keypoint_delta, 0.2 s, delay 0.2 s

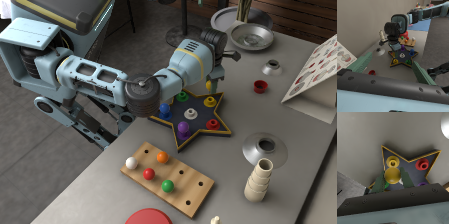R 107 727 736, 1 100 0, 30 0 -96, 38. L 141 509 984, -11 35 -93, -92 32 23, 110. Base. Camera 838, -6 76 65, 100 8 0

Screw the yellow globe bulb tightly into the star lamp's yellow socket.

R500516498502501495498501507 B500500500
